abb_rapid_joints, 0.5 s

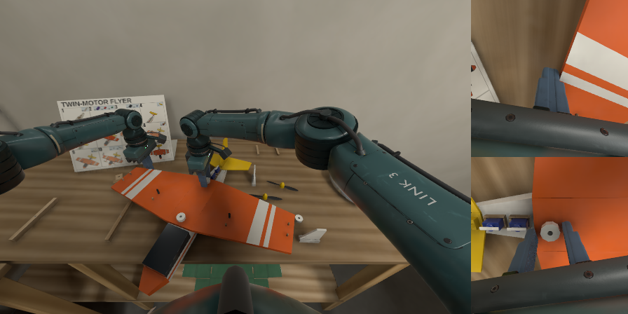R joints 96 -12 -107 52 104 -80 -20, 508 102 91, 2 -2 -100, -99 13 -2, 34. L joints 90 39 -102 58 97 -79 99, 591 338 65, 1 0 -100, -99 15 -1, 0. Torso joints 372. Base. Head 0 38. Camera 116 0 493, 79 0 -62, 0 -100 0
T_ROB_R: MoveAbsJ [95.6,-12.0,-107.2,52.3,104.4,-79.6,-20.1], vmax, fine, tool0;
T_ROB_R: g_MoveTo 34.4;
T_ROB_L: MoveAbsJ [90.1,39.2,-102.2,57.7,96.6,-79.4,99.1], vmax, fine, tool0;
T_ROB_L: g_MoveTo 0.0;
Set_torso [372.2];
Set_base [0.0,0.0,0.0];
Set_head [0.0,38.0];

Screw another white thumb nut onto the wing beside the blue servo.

T_ROB_R: MoveAbsJ [94.2,-11.2,-104.8,52.7,102.3,-80.6,-89.9], vmax, fine, tool0;
T_ROB_L: MoveAbsJ [90.0,39.2,-102.2,57.7,96.6,-79.3,99.1], vmax, fine, tool0;
T_ROB_L: g_MoveTo 0.5;
Set_torso [373.7];
Set_base [0.0,0.1,0.0];
